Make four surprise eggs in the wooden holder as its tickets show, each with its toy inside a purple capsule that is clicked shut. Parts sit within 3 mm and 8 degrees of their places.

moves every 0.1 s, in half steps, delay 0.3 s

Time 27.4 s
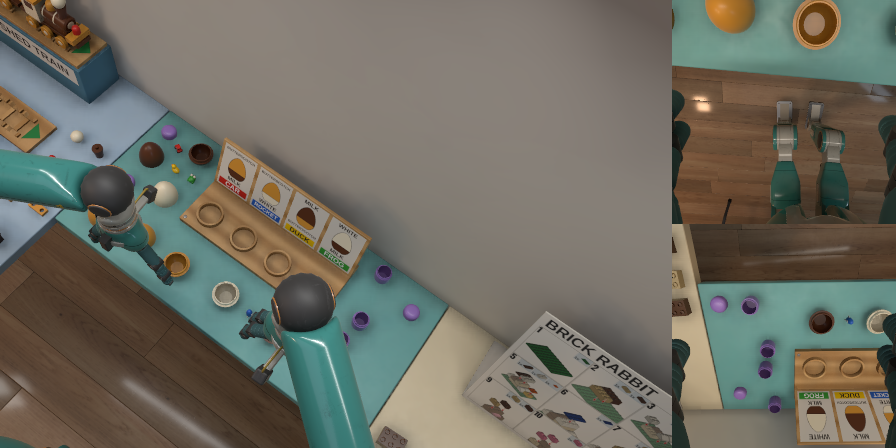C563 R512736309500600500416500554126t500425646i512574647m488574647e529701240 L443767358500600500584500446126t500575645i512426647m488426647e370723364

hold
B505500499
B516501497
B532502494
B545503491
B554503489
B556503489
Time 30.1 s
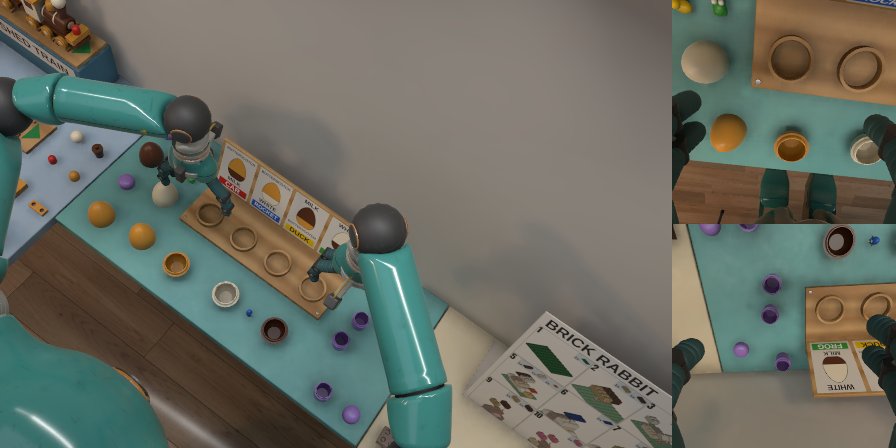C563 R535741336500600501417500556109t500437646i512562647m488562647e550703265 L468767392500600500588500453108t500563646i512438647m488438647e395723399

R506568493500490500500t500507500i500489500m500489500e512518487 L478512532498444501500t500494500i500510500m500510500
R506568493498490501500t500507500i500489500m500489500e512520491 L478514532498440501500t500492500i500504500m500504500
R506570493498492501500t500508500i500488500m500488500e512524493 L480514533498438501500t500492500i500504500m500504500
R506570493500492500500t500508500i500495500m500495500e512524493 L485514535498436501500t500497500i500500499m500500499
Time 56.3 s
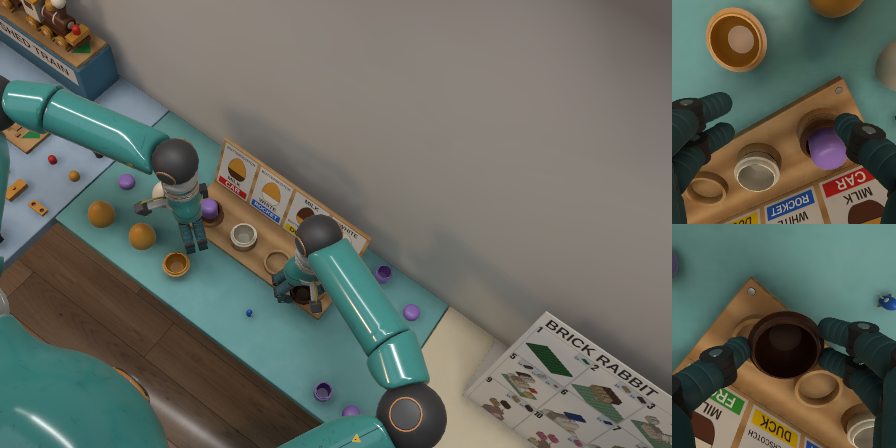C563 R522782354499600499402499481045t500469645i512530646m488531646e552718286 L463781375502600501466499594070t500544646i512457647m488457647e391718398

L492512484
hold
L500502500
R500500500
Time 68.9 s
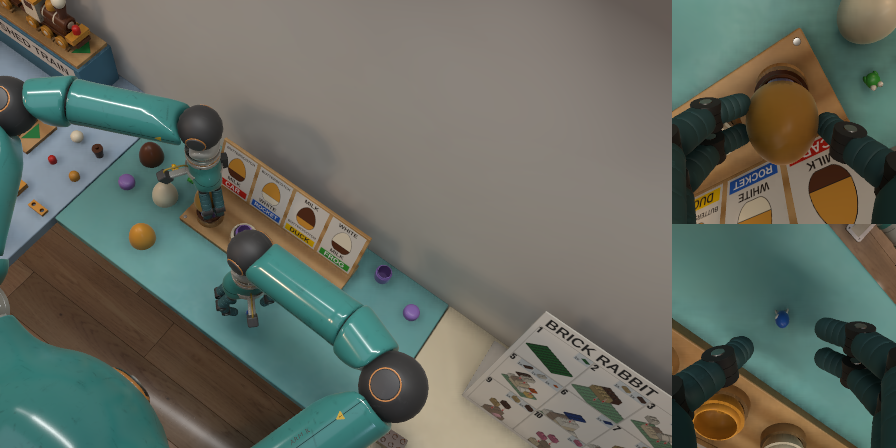C563 R495787346500600500402500481042t500470646i512529646m488529647e545713294 L472778395500600500465500594043t500530646i512470647m488470647e397721398

R500524500t500505500i500496500m500495500 L500524500
R500522500t500505500i500496500m500495500 L498516501i500505499
R500518500t500505500i500496500m500495500 Lt500493499m500505499
R500514500t500505500i500496500m500495500
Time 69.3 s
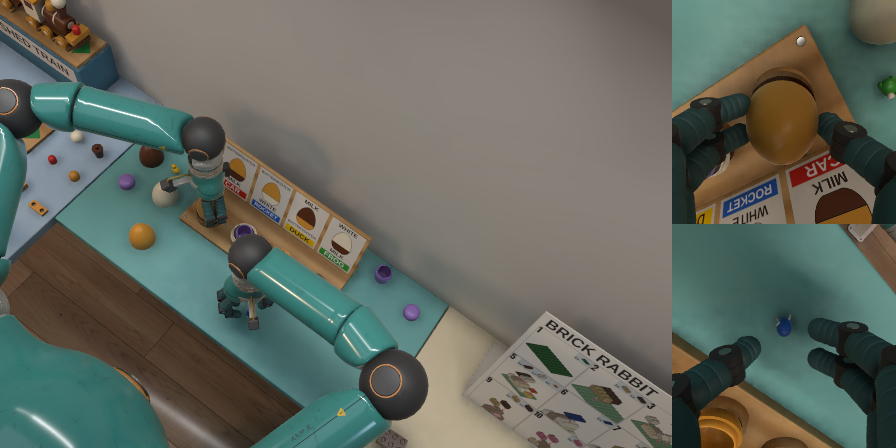C563 R495793346500600500402500481029t500477646i512523646m488523647e546716295 L472787395500600500465500594043t500530645i512470647m488470647e398725400

R501508502t500505500i500496500m500495500
R501504502t500505500i500496500m500495500
Rt500505500i500496500m500495500
Rt500505500i500496500m500495500
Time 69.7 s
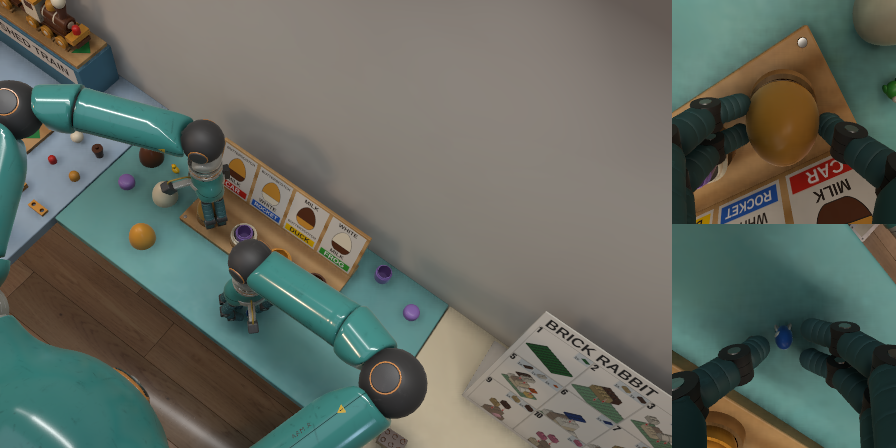C563 R495796346500600500402500481019t500482646i512519646m488518647e546718296 L472788395500600500465500594043t500530645i512470646m488470646e398725400

R500500500t500505500i500496500m500495500
Rt500505500i500496500m500495500
Rt500500499i500501500m500495500
Rt500502500i500499500m500497500
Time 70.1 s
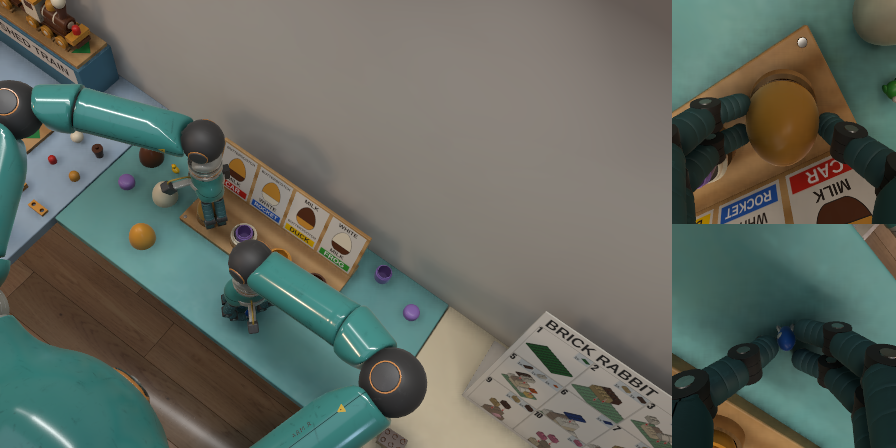C563 R495797346500600500402500481007t500489646i512514646m488511647e546718296 L472788395500600500465500594043t500530645i512470646m488470646e398725400

Rt500505498i500496499m500498499
Rt500507497i500494498m500498498
hold
Ri500493498m500498499
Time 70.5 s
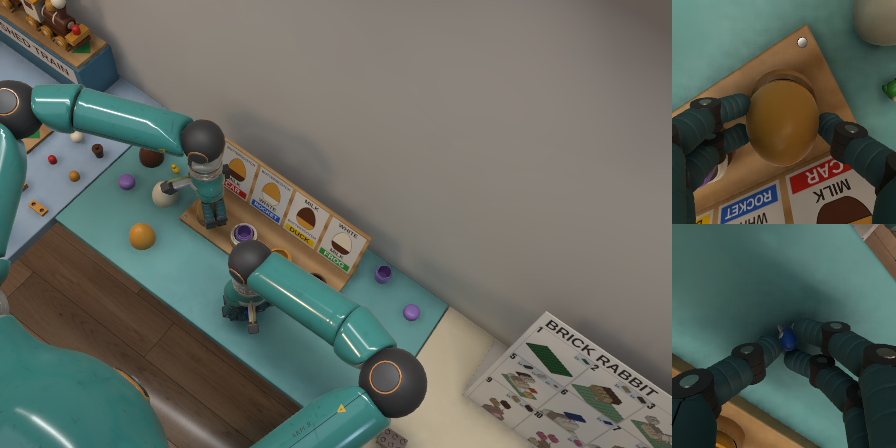C563 R495797346500600500402500481004t500490646i512514647m488507647e546718296 L472788395500600500465500594043t500530645i512470646m488470646e398725400

Rt500505499m500499500
Rt500504499i500492497
hold
hold
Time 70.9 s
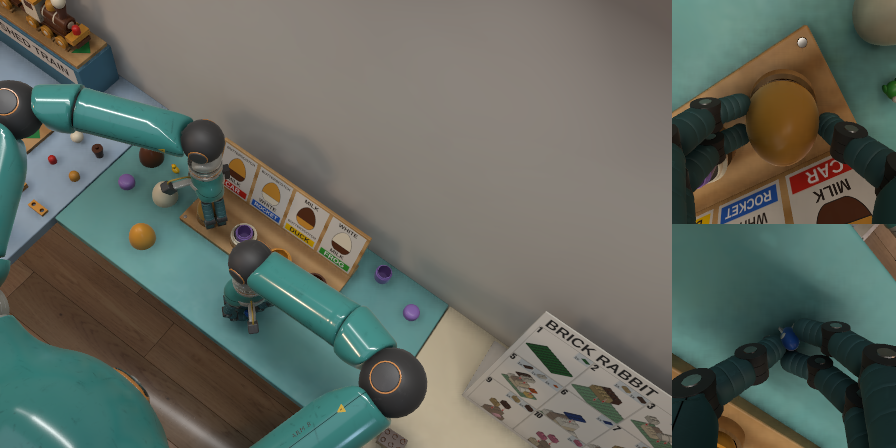C563 R495797346500600500402500481000t500492645i512514647m488504645e546718296 L472788395500600500465500594043t500530645i512470646m488470646e398725400

hold
hold
hold
hold
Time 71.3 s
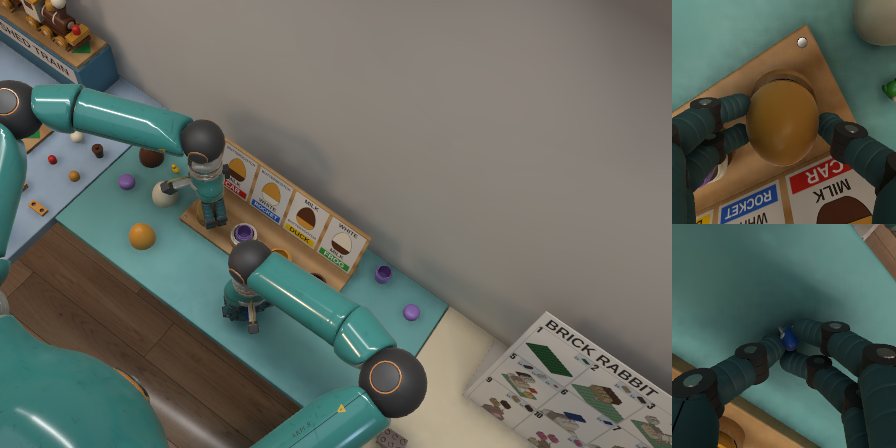C563 R495797346500600500402500481000t500492646i512514647m488504645e546718296 L472788395500600500465500594043t500530645i512470646m488470646e398725400

hold
hold
hold
hold
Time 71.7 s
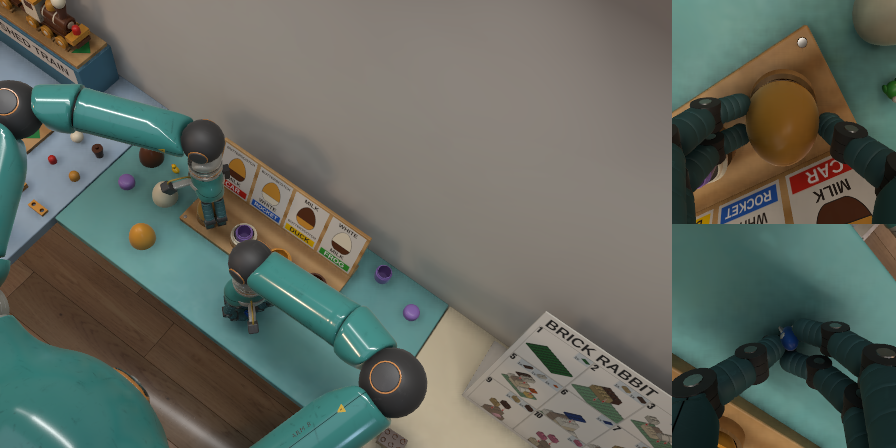C563 R495797346500600500402500481000t500492646i512514647m488504645e546718296 L472788395500600500465500594043t500530645i512470646m488470646e398725400

hold
R500492500e497488497 Lt500496500i500503500m500503500
R501482502 L500504500t500499500i500501500m500501500
R500466511 Lt500501500i500499500m500499500
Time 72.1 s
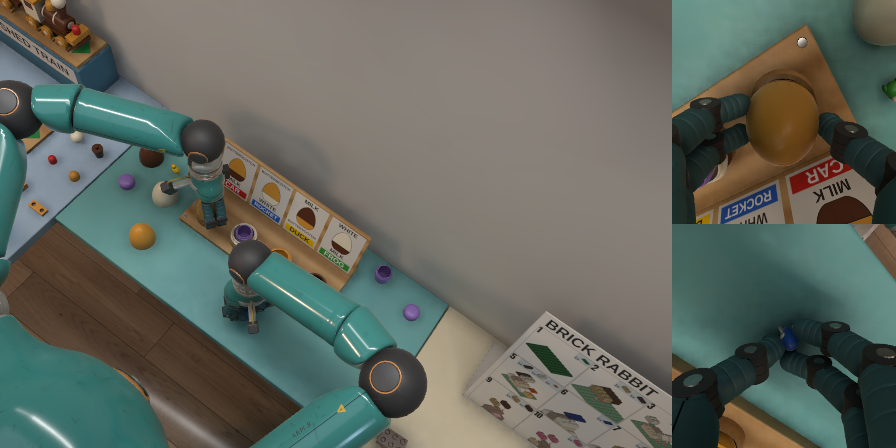C563 R495797346500600500402500481000t500492646i512514647m488504645e546718296 L472788395500600500465500594043t500530645i512470646m488470646e398725400

R498454524 L500502500t500502500i500497500m500497500
R496452540 L498490501t500504500i500496500m500496500
R493458551 L496474500t500507500i500493500m500494500
R494464558 L480454497
